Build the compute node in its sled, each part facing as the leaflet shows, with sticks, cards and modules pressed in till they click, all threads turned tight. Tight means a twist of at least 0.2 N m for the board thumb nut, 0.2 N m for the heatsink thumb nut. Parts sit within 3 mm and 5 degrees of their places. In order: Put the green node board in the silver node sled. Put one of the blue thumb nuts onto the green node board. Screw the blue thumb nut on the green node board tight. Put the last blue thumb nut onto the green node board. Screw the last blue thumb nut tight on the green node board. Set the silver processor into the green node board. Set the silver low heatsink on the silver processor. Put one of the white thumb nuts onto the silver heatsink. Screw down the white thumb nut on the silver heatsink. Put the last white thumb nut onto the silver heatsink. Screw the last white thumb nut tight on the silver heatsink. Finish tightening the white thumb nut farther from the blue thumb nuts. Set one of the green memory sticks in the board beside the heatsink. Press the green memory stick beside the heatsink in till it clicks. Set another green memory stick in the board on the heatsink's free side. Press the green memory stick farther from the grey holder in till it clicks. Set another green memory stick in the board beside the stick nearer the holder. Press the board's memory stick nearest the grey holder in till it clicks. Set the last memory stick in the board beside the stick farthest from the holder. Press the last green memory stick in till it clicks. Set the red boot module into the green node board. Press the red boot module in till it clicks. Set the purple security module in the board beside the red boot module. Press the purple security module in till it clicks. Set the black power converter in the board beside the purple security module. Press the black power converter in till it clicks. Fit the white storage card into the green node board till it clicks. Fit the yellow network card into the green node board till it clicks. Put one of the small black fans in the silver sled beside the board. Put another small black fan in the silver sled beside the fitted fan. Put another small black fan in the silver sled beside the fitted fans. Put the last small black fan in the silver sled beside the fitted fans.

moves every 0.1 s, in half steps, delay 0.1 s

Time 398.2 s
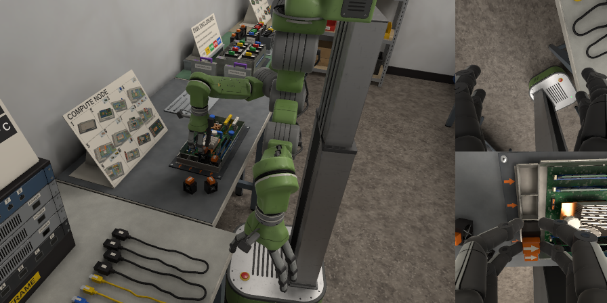C535 R481690534500600500533500595019t518483647i518517647m482518647r482482647e544640576 L526667388500600500426500568126t518574647i518426647m482426647r482574647e541629459

R501510503
Rm500489496
R502500501
hold
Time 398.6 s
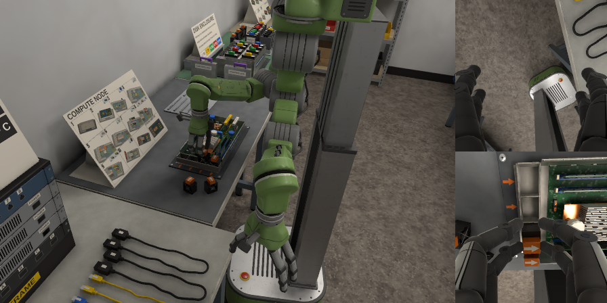C535 R481692534500600500533500595019t518483647i518517647m482518647r482482647e544641577 L526667388500600500426500568126t518574647i518426647m482426647r482574647e541629459

Rr500512496
Rm500488496
R501506503
R501514503
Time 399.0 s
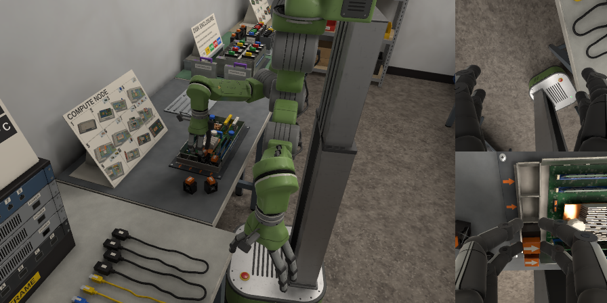C535 R481693534500600500533500595019t518483647i518517647m482518647r482482647e545641577 L526667388500600500426500568126t518574647i518426647m482426647r482574647e541629459

R502516501r500512495
R502514501
R501508503
R501502503
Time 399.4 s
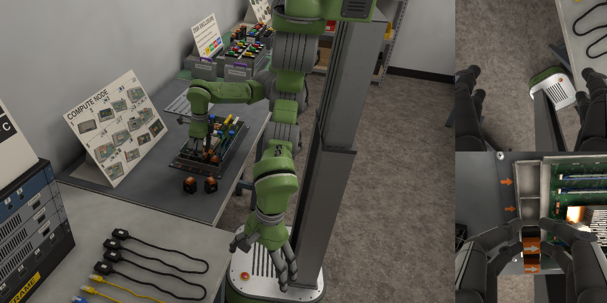C535 R481696534500600500533500595019t518483647i518517647m482518647r482482646e545643577 L526667388500600500426500568126t518574647i518426647m482426647r482574647e541629459

hold
Rm500487496r500512496
Rt500497500i500503500m500490496r500510496
Rt500493500i500507500m500495497r500504497
Ri500507500m500496497r500503497
Rm500498497r500502497
